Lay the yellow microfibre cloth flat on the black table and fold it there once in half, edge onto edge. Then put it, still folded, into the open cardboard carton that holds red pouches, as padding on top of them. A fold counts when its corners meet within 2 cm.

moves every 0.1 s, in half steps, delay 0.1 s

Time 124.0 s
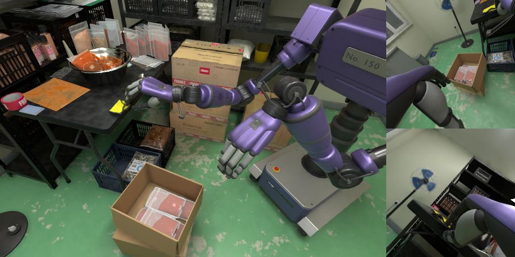C543 R423665474426566510433425502014t526562718i537604720m507601720r478599713l452603691e591684538 L558670391510599506586488550168t526519716i537318718m507317719r478316713l451319680e666673378

R492484501499500466500t501511496i500491497m500497498r500496500l500496500
R492484501500500468500t500502499i500497499m500498499r500498500l500498500
R494484500500500468500t500505499i499496498m500497499r500498500l500499500
R494486502500500468500t500508498i499494498m500496499r500499500e442440467
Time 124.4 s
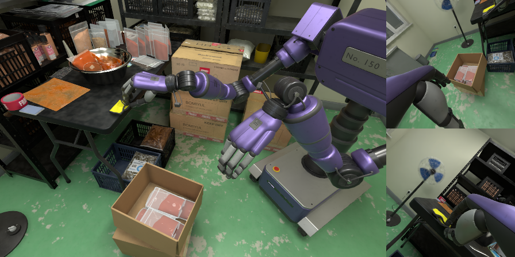C543 R422663474444582510417444502004t527569716i537600719m507599719r478596713l451599691e579674533 L558670391510599506586488550168t526519716i537318718m507317719r478316713l451319680e667673378

R494488502500500468500t501514495i499491497m500496498
R492488503498500469500t501509497m500497499
R492490501498500469500t501507498i500493498l500499500
R492492501498500469500t501505498
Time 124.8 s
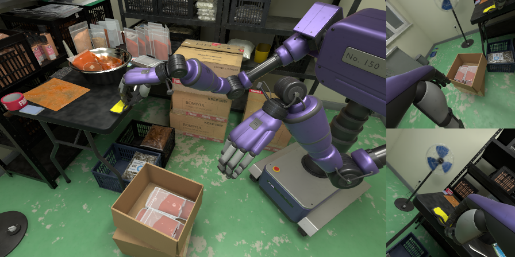C543 R422661474466594509406466502000t527574715i536599719m507595717r478595713l451599691e568660526 L558670391510599506586489550168t526519716i537318718m507317719r478316713l451319680e667673378

R492494501500500468500i500494498
R492494501500500468500t500503499r500499500
R492496503499500471500i500495499m500501501
R492498503499500473500t500503500
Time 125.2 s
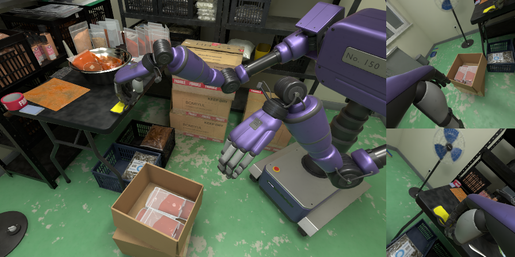C543 R422660474491599509400491502000t527573715i537599719m507594717r478594713l451598691e558642518 L558670391510599506586489550168t526519716i537318718m507317719r478316713l451319680e667673378

R496500501500500481500
R500502500501500489500t500503499l501499500
Rt500501499r500499500
R501504504t500499500i500497499l500499500
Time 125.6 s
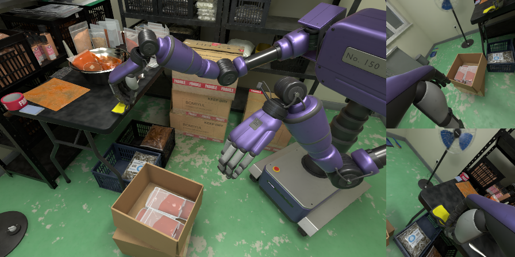C543 R422659474507599508400507501000t527573716i537598719m507595718r478594713l452597691e553631514 L558670391510599506586488550168t526519716i537318718m507317719r478316713l451319680e666673379

Ri500498500
Rt500500501
hold
Rt500500501
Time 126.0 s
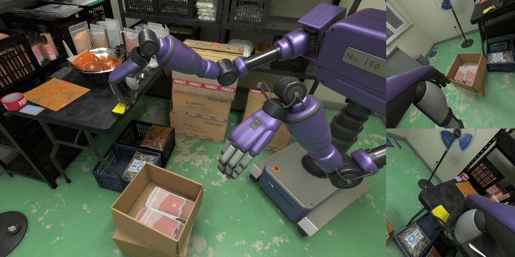C543 R422659474505600508400505501000t526571717i537597719m507595718r478593713l452597691e554633514 L558670391510599506586488550168t526519716i537318718m507317719r478316713l451319680e666673378

Rm500500501r500499500l500499500
Rt500499500l500498500
Rr500499500
Rr500499500
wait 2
R497504503
R495504504
